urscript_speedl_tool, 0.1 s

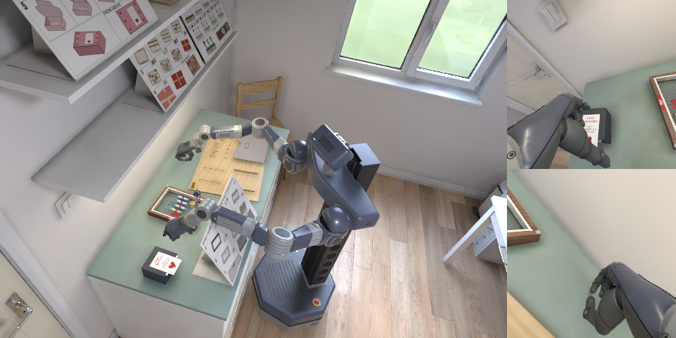R -273 1373 1403, -3 100 0, -100 -3 -4, 0, tips 18 34 106, 19 56 108, 7 44 67, -10 41 60, -21 40 55. L -207 1220 809, -4 99 13, 98 2 18, 64, tips 15 7 125, 15 -101 125, 6 -44 74, -9 -40 66, -21 -40 60. Base. Camera 1422, 7 70 71, 100 -9 0

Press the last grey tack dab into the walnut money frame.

speedl(in_tool([0.077, 0.087, 0.004, -0.04, 0.04, -0.42]), a=5) # right
rq_move(254) # right
set_thumb([0.000, 0.000, 0.000]) # right
set_index([0.000, 0.000, 0.000]) # right
set_middle([0.000, 0.000, 0.000]) # right
set_ring([0.000, 0.000, 0.000]) # right
set_little([0.000, 0.000, 0.000]) # right
speedl(in_tool([0.000, 0.000, 0.000, 0.00, 0.00, 0.00]), a=5) # left
rq_move(86) # left
set_thumb([0.000, 0.000, 0.000]) # left
set_index([0.000, 0.000, 0.000]) # left
set_middle([0.000, 0.000, 0.000]) # left
set_ring([0.000, 0.000, 0.000]) # left
set_little([0.000, 0.000, 0.000]) # left
set_base([0.000, 0.000, 0.00])
